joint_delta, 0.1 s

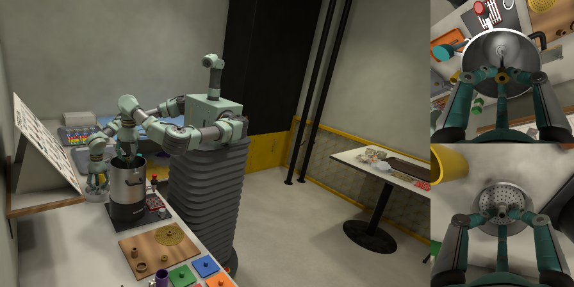R joints 65 33 -77 82 -143 104 114, 549 -209 823, 0 0 -100, 16 99 0, 29, tips 0 -24 147, 19 11 146, -19 11 146. L joints 90 13 -76 94 -138 132 124, 478 8 1056, 0 2 -100, -1 100 2, 19, tips 0 16 146, 15 -9 146, -16 -10 146. Torso joints 397. Base. Camera 909 1035 1573, -63 -69 -35, -77 63 12

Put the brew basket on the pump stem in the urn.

R481493501482494478501503t500499500i502501501m498501501 L491501498503495493504485t499489495i486506493m518510490 B500500500
